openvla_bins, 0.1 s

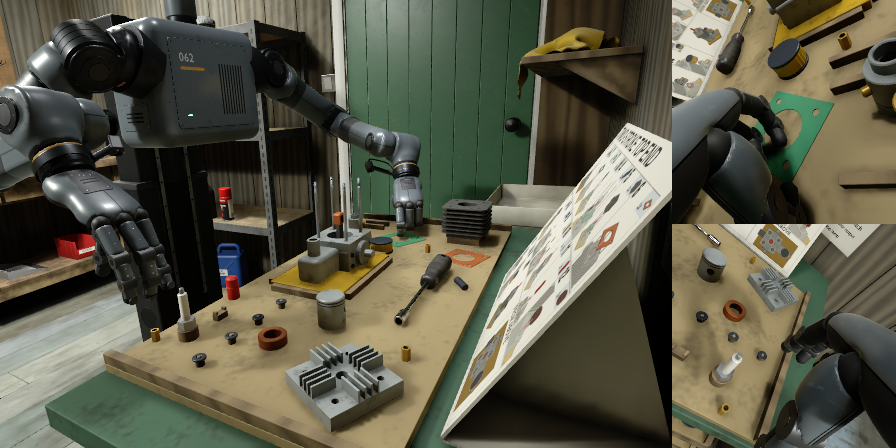R -259 63 510, 5 96 26, 84 10 -53, 96, tips 17 -13 122, 29 106 123, 6 107 125, -18 107 121. L 161 24 981, 5 96 26, 2 -26 97, 21, tips 17 -21 107, 26 -72 109, 6 -44 75, -13 -40 67. Base. Camera 301, -5 -96 -26

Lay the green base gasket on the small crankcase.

128 128 128 128 128 128 255 128 128 128 128 128 128 128 128 128 128 128 128 128 128 128 129 128 129 49 128 126 128 128 130 128 128 128 128 128 128 128 128 128 128
